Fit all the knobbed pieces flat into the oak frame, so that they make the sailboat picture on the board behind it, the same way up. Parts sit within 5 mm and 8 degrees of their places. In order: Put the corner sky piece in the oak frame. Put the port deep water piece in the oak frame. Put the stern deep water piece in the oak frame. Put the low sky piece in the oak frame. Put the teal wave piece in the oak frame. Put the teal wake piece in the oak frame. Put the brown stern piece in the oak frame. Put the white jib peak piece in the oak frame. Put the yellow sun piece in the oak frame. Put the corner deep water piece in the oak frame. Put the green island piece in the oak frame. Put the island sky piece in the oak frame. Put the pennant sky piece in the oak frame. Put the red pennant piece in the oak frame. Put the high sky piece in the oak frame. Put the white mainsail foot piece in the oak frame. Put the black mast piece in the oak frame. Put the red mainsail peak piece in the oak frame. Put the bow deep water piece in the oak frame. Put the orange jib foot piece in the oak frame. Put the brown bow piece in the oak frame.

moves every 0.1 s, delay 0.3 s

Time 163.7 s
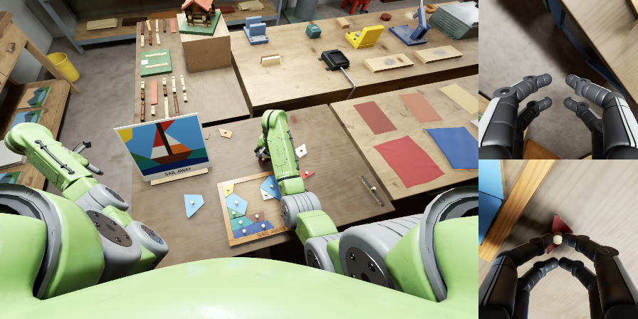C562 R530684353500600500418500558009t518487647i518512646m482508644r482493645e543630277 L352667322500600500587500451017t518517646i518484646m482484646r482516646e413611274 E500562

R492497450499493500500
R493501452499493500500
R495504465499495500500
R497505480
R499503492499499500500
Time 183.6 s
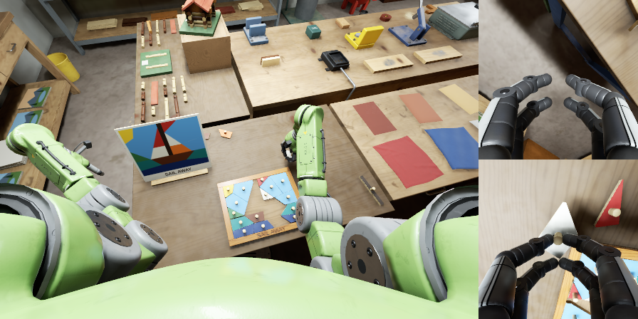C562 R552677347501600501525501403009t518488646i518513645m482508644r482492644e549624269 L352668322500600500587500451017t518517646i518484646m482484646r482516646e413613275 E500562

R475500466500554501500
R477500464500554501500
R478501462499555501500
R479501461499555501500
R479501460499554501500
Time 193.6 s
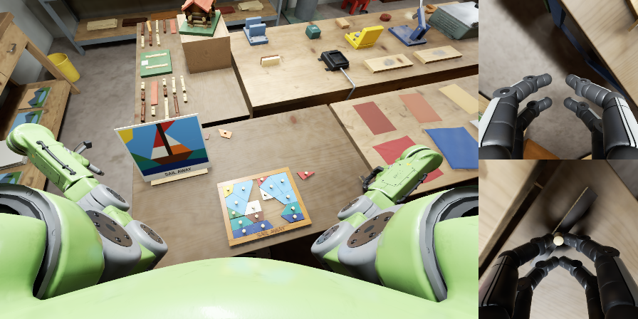C562 R643689318500600500444500417010t518488647i518513647m482507647r482494647e582624271 L352668322500600500587500451017t518517646i518484646m482484646r482516646e412613275 E500562

Rr500510496
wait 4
R500499499
hold
hold
R500499499
hold
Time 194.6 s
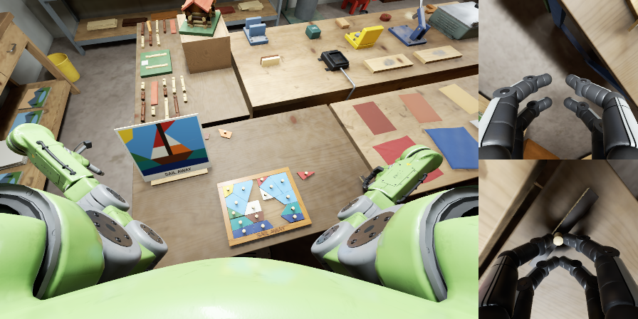C562 R643689318500600500444500417008t518488647i518513646m482507647r482495647e582624271 L352668322500600500587500451017t518517646i518484646m482484646r482516646e412613275 E500562

R500498499
R500494499
R499487499
R496477500500501500500
R490471501500502500500
R475476504500504500500
R459487507500506500500
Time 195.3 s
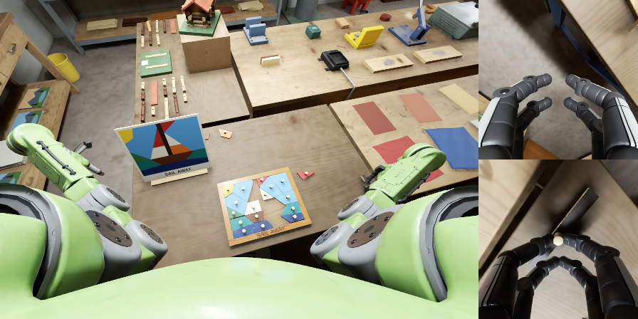C562 R642684318500600500444500417008t518488647i518513646m482507647r482495647e581623271 L352668322500600500587500451017t518517646i518484646m482484646r482516646e412613275 E500562

R445495511500508501500
R438498514500508501500
R435500515499507501500
R434501514499505501500
R434501510500503501500
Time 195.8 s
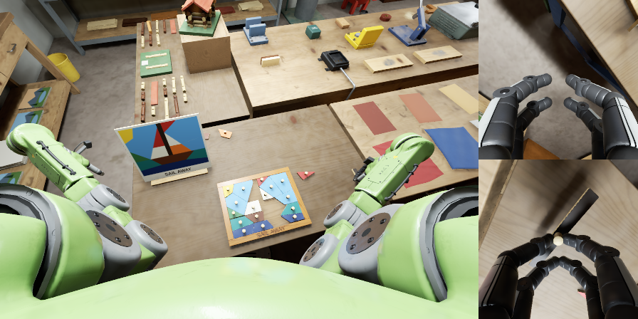C562 R621677323501600501435501424008t518488647i518513646m482507647r482495647e568625267 L352668322500600500587500451017t518517646i518484646m482484646r482516646e413613275 E500562

R433501507
R433500508
R433500511
R433501514500501502500
R434501515
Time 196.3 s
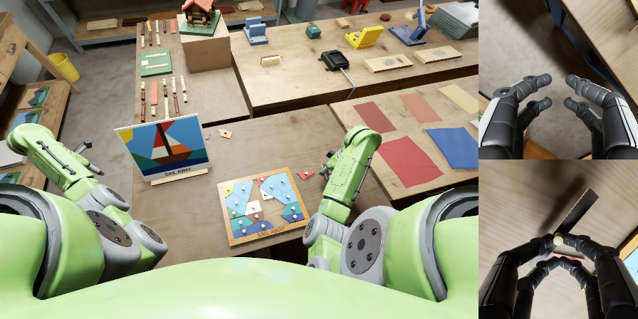C562 R587677328501600500431501427008t518488647i518513646m482507647r482495647e555629259 L352668322500600500587500451017t518517646i518484646m482484646r482516646e413613275 E500562

R434500514500500501500
R434500510500499501500
R434500498500497501500
R435500485501495501500
R441500468501493502500
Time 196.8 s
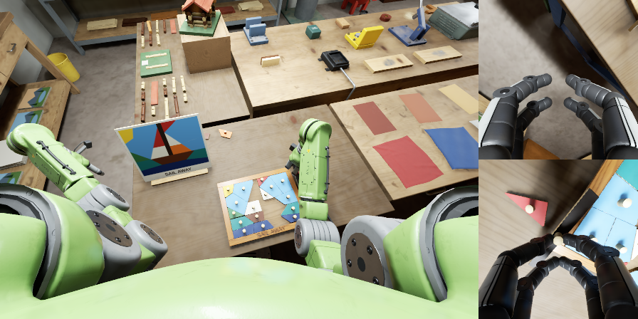C562 R552677335501600500431501427008t518488647i518513646m482507647r482495647e549631260 L352668322500600500587500451017t518517646i518484646m482484646r482516646e413613275 E500562

R449500457500493502500
R460502454499495502500
R469504458499497501500
R481506471
R491505485500499501500
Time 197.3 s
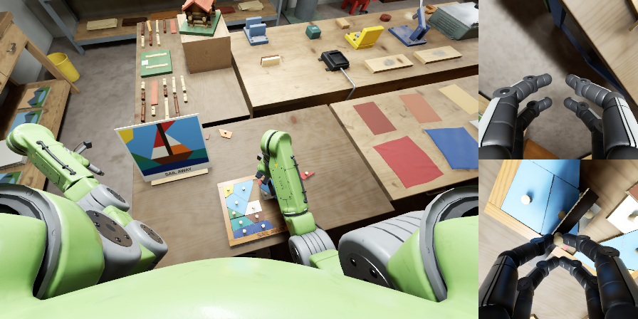C562 R523677320501600501439501421008t518488647i518513646m482507647r482495647e548632249 L352668322500600500587500451017t518517646i518484646m482484646r482516646e413613275 E500562

R497504494
R499501497
R500500498499500501500
hold
hold
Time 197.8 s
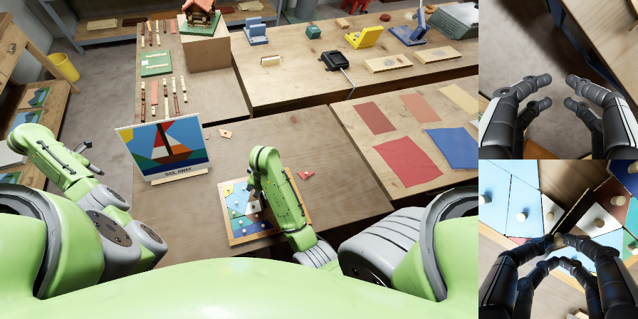C562 R518679312500600501440501420008t518488647i518513646m482507647r482495647e550634244 L352668322500600500587500451017t518517646i518484646m482484646r482516646e413613275 E500562

hold
hold
R502500500
hold
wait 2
R501504499
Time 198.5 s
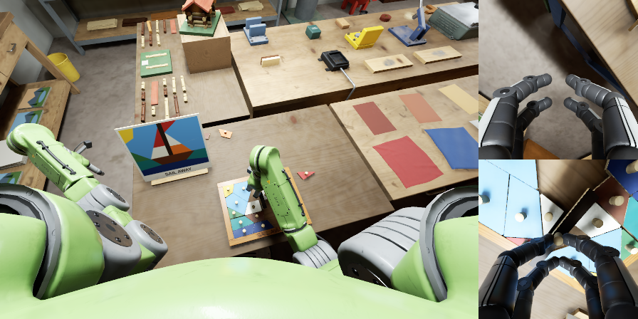C562 R518679312499600500440499420008t518488647i518513646m482507647r482495647e550634244 L352668322500600500587500451017t518517646i518484646m482484646r482516646e413613275 E500562

R500509498501499500500
R500510499
R501509499
R501507499
R501505499500500500500
R501505499
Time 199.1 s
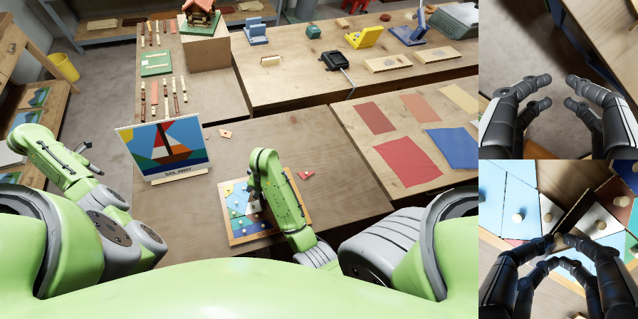C562 R518682312500600500441500419008t518488647i518513646m482507647r482495647e550635243 L352668322500600500587500451017t518517646i518484646m482484646r482516646e413613275 E500562

R501505499
R501504499
R501504499
R502503499
hold
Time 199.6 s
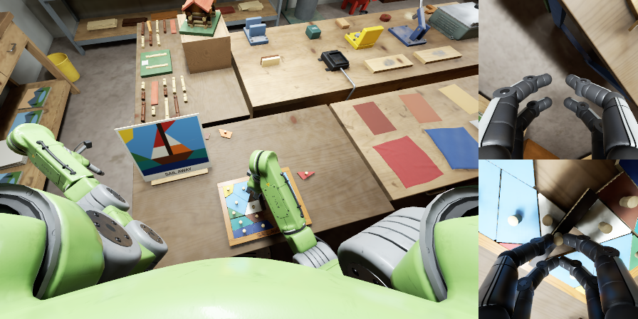C562 R518686312500600500441500419008t518488647i518513646m482507647r482495647e550636243 L352668322500600500587500451017t518517646i518484646m482484646r482516646e413613275 E500562

R502500500
R502501500
hold
hold
hold
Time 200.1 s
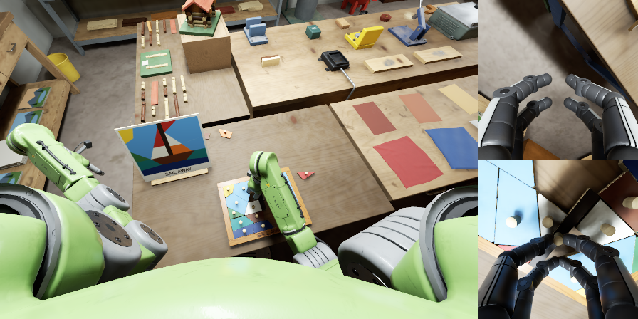C562 R518687312500600500441500419008t518488647i518513646m482507647r482495647e550636243 L352668322500600500587500451017t518517646i518484646m482484646r482516646e413613275 E500562

Rt500503499i500496499m500495498r500505498
Rt500501500i500499500m500499500r500501500
Rt500499500i500501500m500501500r500499500
Rt500498500i500502500m500502500r500498500
Rt500498499i500502499m500502499r500498499
Rt500497500i500503500m500503500r500497500
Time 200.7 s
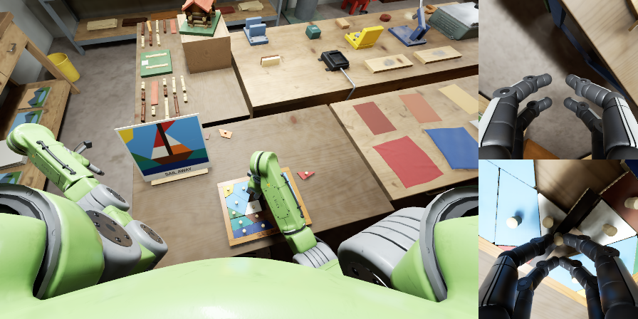C562 R518687312500600500441500419011t518487647i518514647m482508648r482494648e550636243 L352668322500600500587500451017t518517646i518484646m482484646r482516646e413613275 E500562

Rt500495500i500505500m500509500r500491500
Rt500498500i500503500r500490499
Ri500501500m500506499r500493499
Ri500498500m500502499
hold
Ri500499500
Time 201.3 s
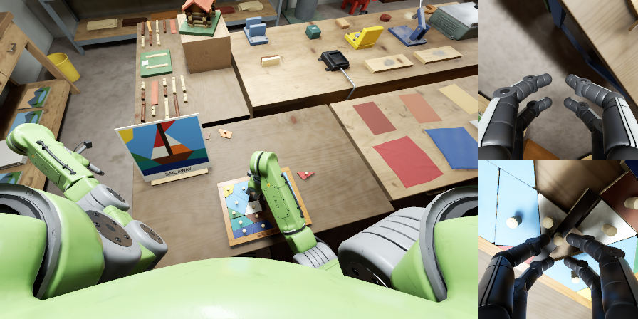C562 R518687312500600500441500419020t518483647i518519647m482517647r482484647e550636243 L352668322500600500587500451017t518517646i518484646m482484646r482516646e413613275 E500562

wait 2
R501495499
R501490499
R503483502
R506480508
R515483522
R524490535501501501500
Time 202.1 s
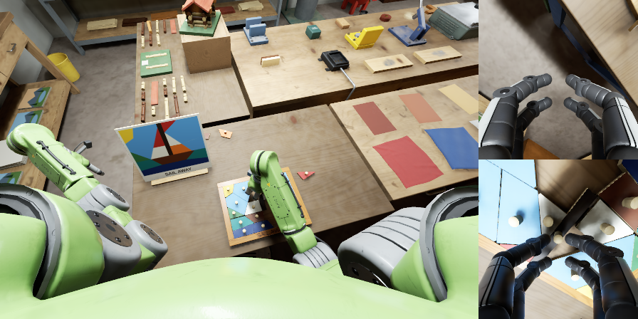C562 R518684312500600500441500419018t518483647i518517647m482517646r482483647e550635243 L352668322500600500587500451017t518517646i518484646m482484646r482516646e413613275 E500562

R534496545502501502500
R543498547502501502500
R552499537502499502500
R559499524503496502500
R565499509503498502500
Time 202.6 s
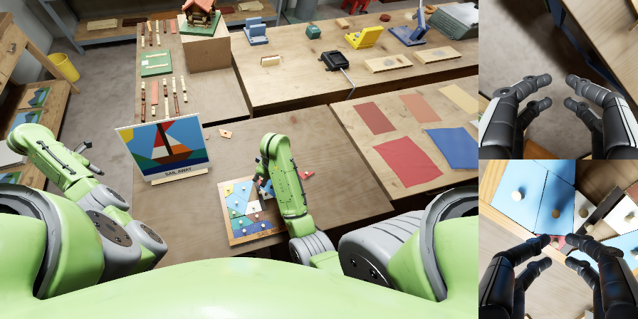C562 R530678329497600502440500420018t518483647i518517647m482517646r482483647e547633256 L352668322500600500587500451017t518517646i518484646m482484646r482516646e413613275 E500562

R567499499503502501500
R561500495502504501500
R551502495502503501500
R535504497
R519505498
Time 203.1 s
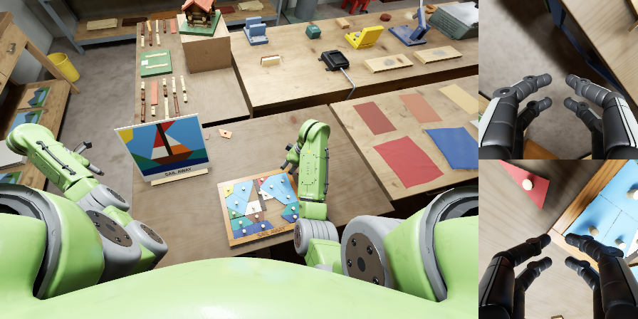C562 R561678337493600505440500420018t518483647i518517647m482517646r482483647e552632260 L352668322500600500587500451017t518517646i518484646m482484646r482516646e413613275 E500562

R507503498
R502501498
hold
hold
R501507499
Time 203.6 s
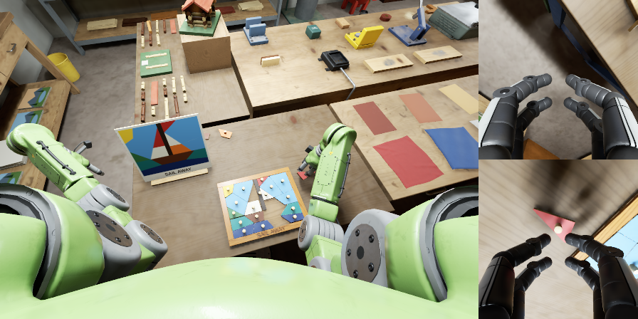C562 R573680336492599506439500421018t518483647i518517647m482517646r482483647e554632260 L352668322500600500587500451017t518517646i518484646m482484646r482516646e413613275 E500562

R501514499
R501517499
R501516499t500503500i500497500m500498500r500503500 L501499499
R500512499t500503499i500496499m500496499r500504499
R500507499t500505498i500492497m500492497r500508497
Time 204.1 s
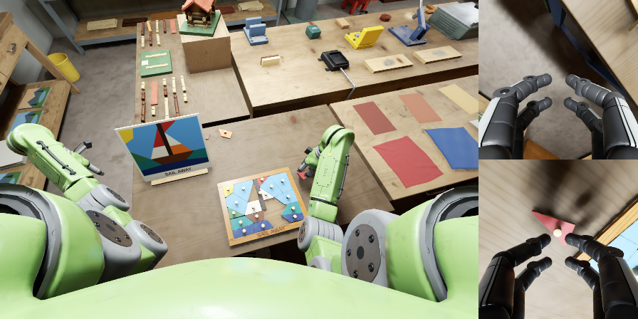C562 R573684336492600506439500421018t518483647i518517647m482517646r482483647e554633260 L352668322500600500587500451017t518517646i518484646m482484646r482516646e413613275 E500562

Rt500501500i500499500m500499500r500501500
R501501499t500503499i500496499m500497499r500504499
Rt500504499i500495499m500497499r500504499
Ri500494498m500496499
Rt500504499
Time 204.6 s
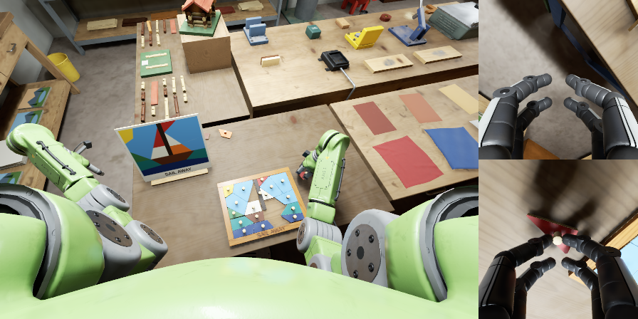C562 R573688336492600506439500421011t518486646i518513646m482512645r482488645e553634260 L352668322500600500587500451017t518517646i518484646m482484646r482516646e413613275 E500562

Rm500498500
Rt500504499i500494498r500501500
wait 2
R501494499
R500487499
R496476499500498501500
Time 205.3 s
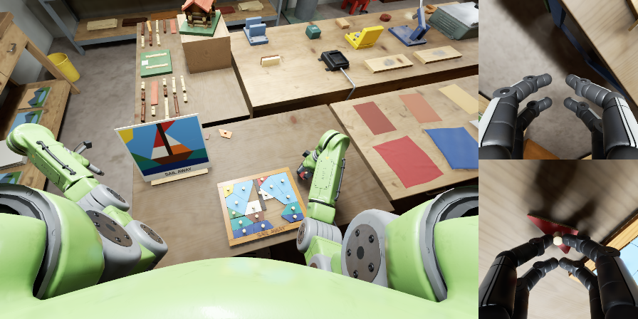C562 R573688336492600506439500421009t518488646i518512646m482508644r482493644e553634260 L352668322500600500587500451017t518517646i518484646m482484646r482516646e413613275 E500562

R489471500500495501500
R471476501500488500500
R453487502500480500500
R438495503500470500500
R430499502500463500500
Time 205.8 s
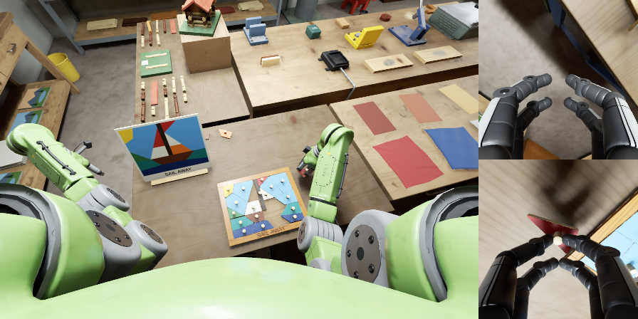C562 R567678337492599506446501416009t518487646i518512646m482508644r482493644e552632260 L352668322500600500587500451017t518517646i518484646m482484646r482516646e413613275 E500562

R429500489500459500500
R433500472500458501500
R441500455500462501500
R448500445500466501500
R458501444499470501500
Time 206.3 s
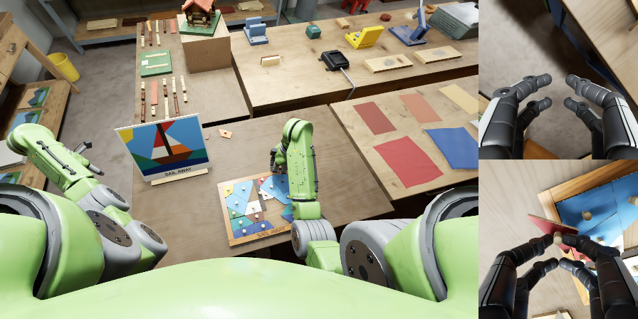C562 R533677332491600500508500400009t518487646i518512646m482508644r482493644e547630257 L352668322500600500587500451017t518517646i518484646m482484646r482516646e413613274 E500562

R468503451499474502500
R481505467499483502500
R491505482499492501500
R497503493499497501500t500505498m500499499r500502499
hold
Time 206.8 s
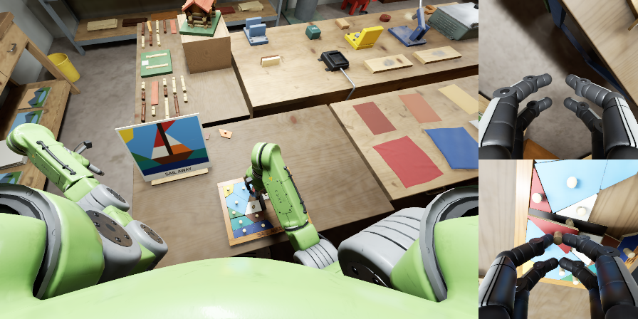C562 R512677309492600496554501416009t518487646i518512646m482508644r482493644e550630243 L352668322500600500587500451017t518517646i518484646m482484646r482516646e413613275 E500562

hold
hold
hold
hold
R501504499500501500500
